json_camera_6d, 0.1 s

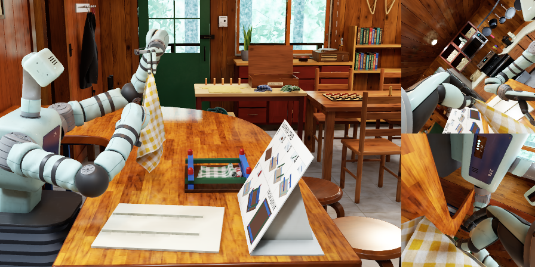R -240 -5 1795, 32 26 91, -93 -9 35, 30, tips 13 18 105, 18 60 105, 3 60 105. L -172 -216 1780, 1 95 -30, -2 30 95, 0, tips 12 -38 104, 18 -41 105, 4 -34 103. Base. Camera 1626, 0 -97 -24
{"right": {"position": [-0.240, -0.005, 1.795], "rotation": [-0.175, 0.962, -0.208, -0.930, -0.093, 0.354], "gripper": 0.030, "thumb": [0.013, 0.018, 0.105], "index": [0.018, 0.060, 0.105], "middle": [0.003, 0.060, 0.105]}, "left": {"position": [-0.172, -0.216, 1.780], "rotation": [-1.000, 0.004, -0.017, -0.015, 0.301, 0.954], "gripper": 0.000, "thumb": [0.012, -0.038, 0.104], "index": [0.018, -0.041, 0.105], "middle": [0.004, -0.034, 0.103]}, "base": [0.000, 0.000, 0.000]}

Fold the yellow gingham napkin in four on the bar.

{"right": {"position": [-0.238, -0.003, 1.801], "rotation": [-0.175, 0.963, -0.207, -0.929, -0.092, 0.358], "gripper": 0.030, "thumb": [0.013, 0.018, 0.105], "index": [0.018, 0.061, 0.105], "middle": [0.003, 0.059, 0.104]}, "left": {"position": [-0.172, -0.216, 1.780], "rotation": [-1.000, 0.005, -0.017, -0.014, 0.301, 0.954], "gripper": 0.000, "thumb": [0.016, -0.064, 0.090], "index": [0.015, -0.020, 0.093], "middle": [0.005, -0.029, 0.099]}, "base": [0.000, 0.000, 0.000]}
